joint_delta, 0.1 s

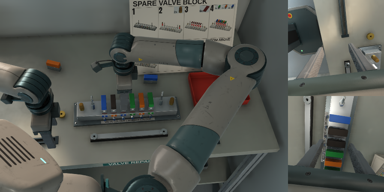R joints 102 47 -104 121 -86 81 -17, 516 -227 899, 0 0 -100, 100 -1 0, 70. L joints 91 16 -84 131 94 -94 25, 379 9 928, 0 0 -100, 100 -1 0, 70. Torso joints 638. Base. Camera -112 -178 1854, 55 -11 -83, -11 -99 5

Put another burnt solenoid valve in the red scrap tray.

R478498493499476485504500 B500500500
